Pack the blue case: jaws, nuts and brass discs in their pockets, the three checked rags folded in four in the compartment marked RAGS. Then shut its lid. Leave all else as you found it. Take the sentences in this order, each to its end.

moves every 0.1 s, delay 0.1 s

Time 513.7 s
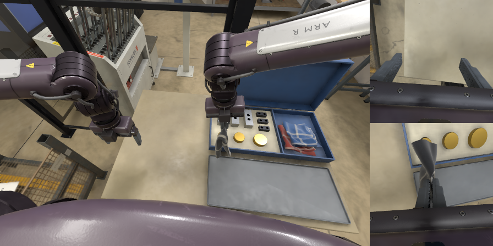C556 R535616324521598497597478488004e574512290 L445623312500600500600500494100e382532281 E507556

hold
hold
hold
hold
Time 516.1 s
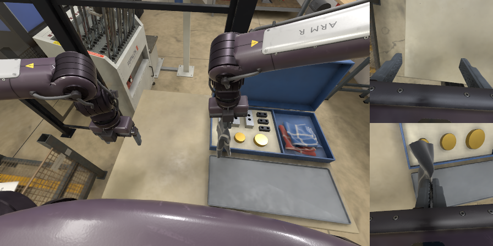C556 R541616325522597497597477488004e579512289 L445624312500600500600500494100e383532281 E507556

R544499502500500498500
R551499502500500498500
R553499502500500498500e523498486
R554499503500500497500e520497486
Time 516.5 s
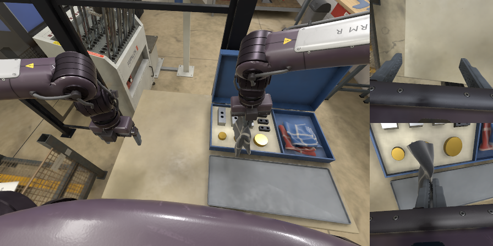C556 R561616326525597497596475488004e590511282 L445624312500600500600500494100e382532281 E507556

R554499503500500497500e519500486
R554500503500500497500e519502487
R554500504500500497500e522508488
R554499505500500497500e522512489
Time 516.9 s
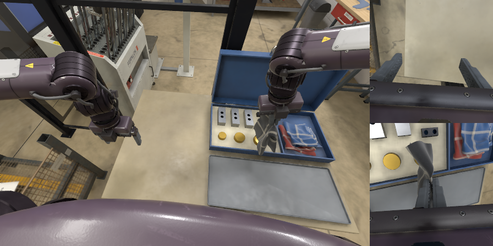C556 R585616328529596497595471488004e600512276 L445623312500600500600500494100e383532281 E507556

R554500506499500497500e516510492
R553500509500500496500e512511496
R553501510500500496500e512514498
R553501509500500496500
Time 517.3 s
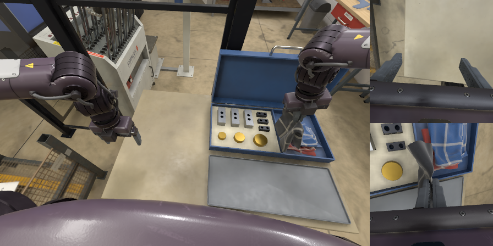C556 R609616332533594496594467488004e607517272 L445623312500600500600500494100e382532281 E507556

R552501509500500496500
R552500510500500496500
R552500510500500496500
R552500510500499496500e503518507
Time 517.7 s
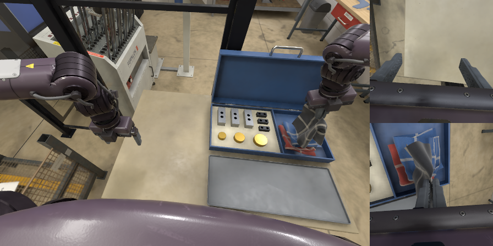C556 R633617337538592495592462488004e609522273 L445624312500600500600500494100e382532281 E507556

R552501510500499496500e503524510
R552501510500500495500e502528511
R550504507500500494500e501531511
R546509504500500493500e498531512
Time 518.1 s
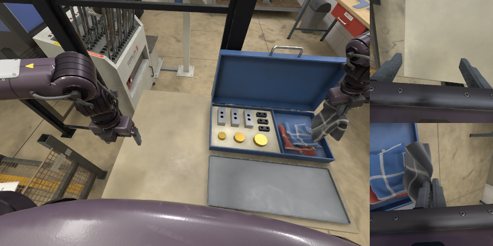C556 R656618341544590494589456489004e610533276 L445623312500600500600500494100e382532281 E507556

R541515501500500493500e496531512
R534519501500500493500e493532513
R517525500500500495500e493529511
R498528500e496525507
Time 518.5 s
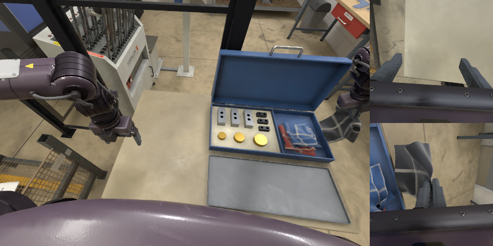C556 R670627341551586493585448489004e609546280 L445623312500600500600500494100e382532281 E507556

R483524502
R475519502501500501500
R471515502
R470512501500500502500
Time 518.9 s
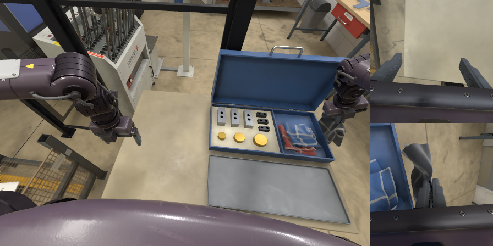C556 R662637343551586494585448489004e609550280 L445624312500600500600500494100e382532281 E507556

R470510502
R470508502500500502500
R470505502
R471502502
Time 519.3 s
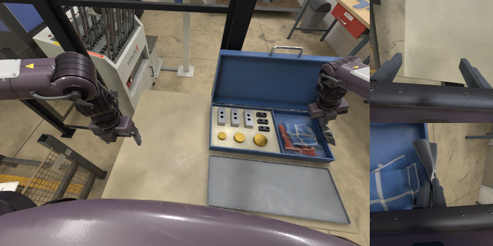C556 R649641344549587494586451489004e608550281 L445624312500600500600500494100e382532281 E507556

R471501502500500501500
R472501502
R474502502500500502500e492499508
R476504501500500503500e493499507
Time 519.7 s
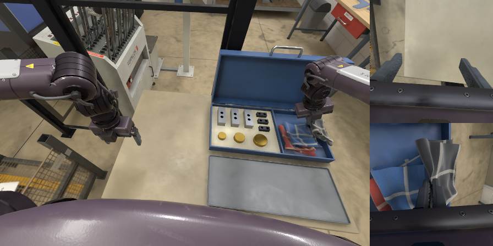C556 R637642346547588494587452489004e606550283 L445624312500600500600500494100e382532281 E507556

R479505501
R483506501501500502500
R486506501501500502500
R489505500500500502500
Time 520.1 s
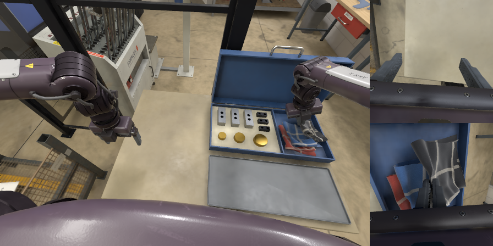C556 R629645347544589495589455489004e605550284 L445623312500600500600500494100e382532281 E507556

R492503499
R495501499
hold
hold
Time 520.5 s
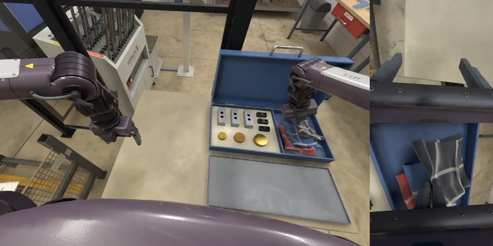C556 R626646347544590494589456489004e604551285 L445623312500600500600500494100e382532281 E507556

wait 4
R500499498
hold
hold
hold
R499500499500500501500
R498502499
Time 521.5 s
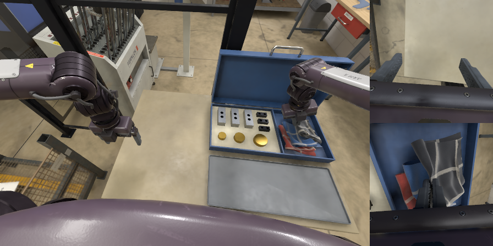C556 R626646347543590494589457489004e604551285 L445623312500600500600500494100e382532281 E507556

R497505499501500501500
R496508499501500502500
R495510499
R495510499501500502500
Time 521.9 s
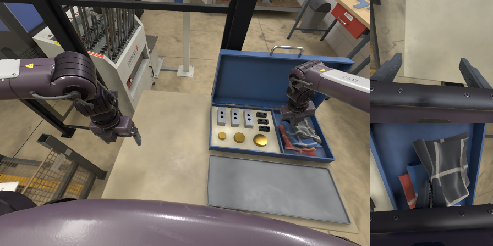C556 R625650347541591495590459489004e604553285 L445623312500600500600500494100e382532281 E507556

R495508499501500502500
R496506499500500502500
R497505499
R498503499
